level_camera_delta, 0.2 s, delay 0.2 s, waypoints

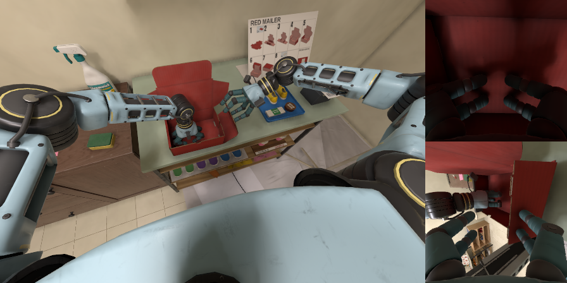R 78 420 368, -75 62 -22, 60 78 18, 71, tips 19 -41 127, 19 46 132, -19 45 131, -19 -42 128. L -92 577 325, 0 100 0, 95 0 30, 23, tips 19 19 109, 19 -20 109, -19 -19 109, -19 19 109. Base. Head -17 61. Camera 572, 3 87 49, 100 -3 0

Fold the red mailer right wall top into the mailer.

R416505471491499528477t500508498i500483496m500484496r500513497 L500510499500500500503t500501500i500500502m500500502r500500502 B500500501 E501500
